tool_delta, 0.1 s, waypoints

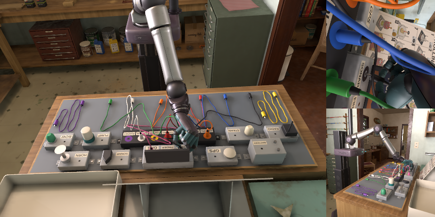R 19 728 547, -45 61 -65, 81 -2 -58, 3, tips 17 33 107, 18 57 109, 6 45 62, -10 43 56, -22 42 50. Base. Camera 1708, -4 68 73, 100 6 0

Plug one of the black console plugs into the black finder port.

R504500502499500501497t501510495i502490494m500500500r500500500l500500500 B499500500
